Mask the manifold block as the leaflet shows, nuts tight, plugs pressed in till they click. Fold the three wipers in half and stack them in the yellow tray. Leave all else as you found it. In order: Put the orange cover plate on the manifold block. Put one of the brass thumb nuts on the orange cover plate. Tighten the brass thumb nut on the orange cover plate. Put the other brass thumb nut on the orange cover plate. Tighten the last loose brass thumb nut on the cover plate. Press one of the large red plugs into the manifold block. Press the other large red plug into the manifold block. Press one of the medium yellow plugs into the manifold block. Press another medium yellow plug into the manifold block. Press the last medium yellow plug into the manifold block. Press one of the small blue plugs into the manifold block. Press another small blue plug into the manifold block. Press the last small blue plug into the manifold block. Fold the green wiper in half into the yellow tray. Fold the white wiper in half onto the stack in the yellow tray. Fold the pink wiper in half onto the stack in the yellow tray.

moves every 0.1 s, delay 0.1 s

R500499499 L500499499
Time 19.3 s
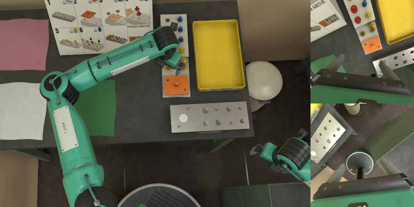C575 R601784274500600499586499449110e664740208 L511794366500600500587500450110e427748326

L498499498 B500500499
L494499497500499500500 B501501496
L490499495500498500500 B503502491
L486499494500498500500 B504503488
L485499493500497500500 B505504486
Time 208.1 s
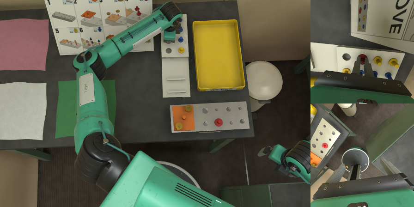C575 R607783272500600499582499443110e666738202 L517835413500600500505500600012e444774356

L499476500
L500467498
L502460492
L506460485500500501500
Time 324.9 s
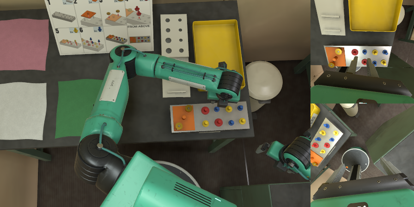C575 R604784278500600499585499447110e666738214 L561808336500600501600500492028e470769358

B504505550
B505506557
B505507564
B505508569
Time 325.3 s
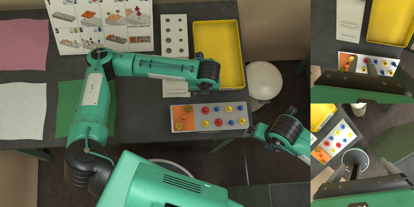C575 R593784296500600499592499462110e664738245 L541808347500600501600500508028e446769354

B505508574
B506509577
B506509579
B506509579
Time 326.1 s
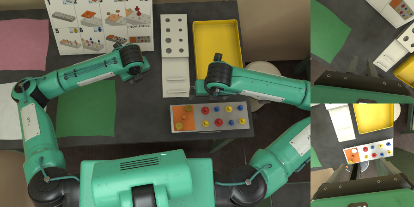C575 R544784335501600499600499508110e631738322 L475808357500600501585499553028e387769320

B505507566
B505507560
B504506553
B503505545
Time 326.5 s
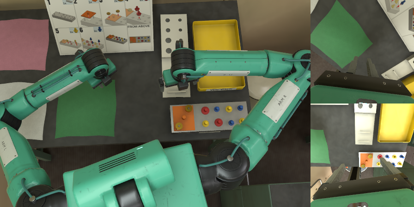C575 R520783344501600500596499527110e609738347 L447808352500600501573499568028e370769299

B503504537
B502503528
B501502518
hold
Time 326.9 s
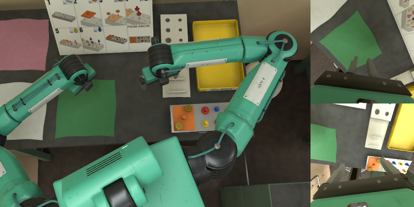C575 R506783346501600500593499537110e597738357 L433808347500600501566499575028e363769289

L501499499
hold
hold
hold
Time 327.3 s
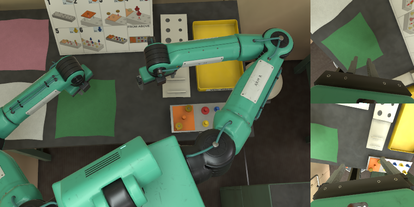C575 R506783347501600500593499537110e596738357 L433808347500600501565499576028e363769288

R495501501500501500460 L499500495500502500522
R490504505500503500460 L499502491500505500500
R483509510500505500460 L498504485500508500500
R476512514500506500461 L497505480500512500500
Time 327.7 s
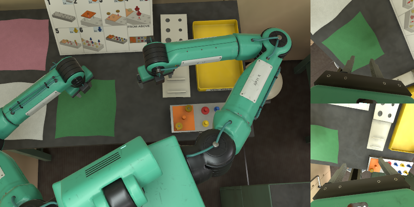C575 R503785349501600500594499534078e592740359 L433809344500600501569500572050e361770286

R470515518501508500500 L496507475500515500500
R466517521501510500500 L496508472500517500500
R463518520501510501500 L497508470500518500500
R462519518501509501500 L497508470500518500500
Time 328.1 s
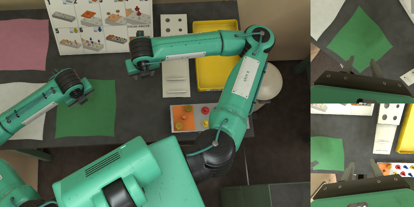C575 R489792358501600500598499522050e579745365 L431812333500600501584500554050e356770280

R461519514500508501500 L496508470500518500500
R459518510500507501500 L496508471499518500500
R457517505501505500500 L497508473499518500500
R457517501501503500500 L498511476500517500500
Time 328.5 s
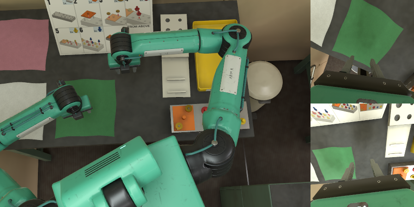C575 R472801364500600499599500510050e561751368 L430816321500600500596500528050e351770272

R457517498501502501500 L498519479500515500500
R457516496501502501500 L499528483499512500500
R457516496501502501500 L500532490500509500500e499507490
R457517497500503501500 L500532496500506500500e501507494
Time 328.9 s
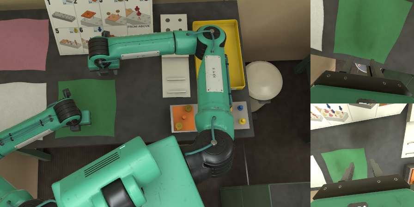C575 R453809363501600500600499507050e542755369 L429826313500600500600500508050e349773266

R457517497500503500500 L500525499500504500500
R459519497501502500500 L501516500500503500500
R467526497501502501500 L501507499
R477534497
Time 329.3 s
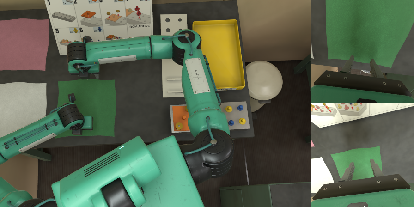C575 R434818363501600500600499503050e525760365 L428836313500600500600500501050e350775265

R488535499
R497533499
R501524500
R502515499
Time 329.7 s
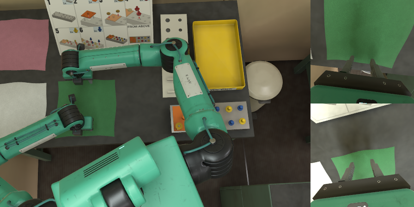C575 R429833362501600500600499502050e521766362 L429836312500600500600500502050e350775265

R502506499
R501502499
R501499500
hold
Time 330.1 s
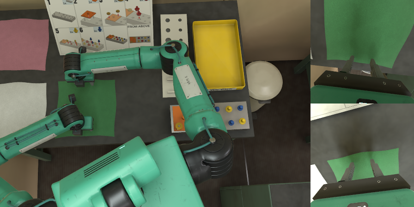C575 R429836362500600500600500502050e521767361 L429836312500600500600500502050e350775265

hold
hold
L502499500
R502498499
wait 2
